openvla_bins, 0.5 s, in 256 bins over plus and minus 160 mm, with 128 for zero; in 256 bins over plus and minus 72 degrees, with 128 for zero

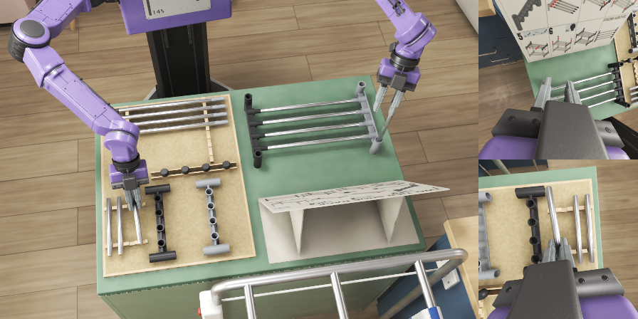R -281 118 1386, 4 83 56, -97 16 -17, 11. L 377 -134 1339, -19 79 58, -96 -27 6, 29. Base. Camera 1357, 1 -47 -88

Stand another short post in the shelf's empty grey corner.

226 68 115 114 128 74 1 16 146 109 141 90 129 80 128 128 128
